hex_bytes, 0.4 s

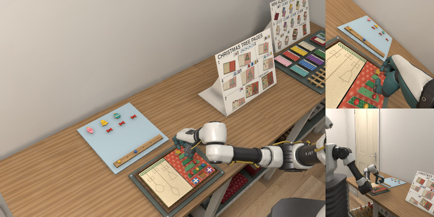R 164 945 709, 2 100 -2, -66 3 75, 13, tips 18 27 108, 18 65 108, 7 43 74, -10 40 66, -22 39 59. Base. Camera 1008, 6 71 70, 100 -9 0

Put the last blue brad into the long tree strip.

B17BEB7E47E08017E6E427FB80D7FF800800800800800800800800800800800800800800800
